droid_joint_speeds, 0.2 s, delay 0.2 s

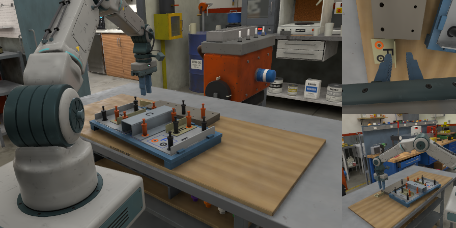R joints -24 49 -16 70 13 63 103, 670 171 945, -1 0 -100, -100 10 1, 26. Torso joints 528. Camera -271 -437 1254, 83 44 -35, 45 -89 -5

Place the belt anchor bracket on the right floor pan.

[0.01, 0.01, 0.01, -0.03, 0.01, 0.02, 0.01, 0.77, 0.000]
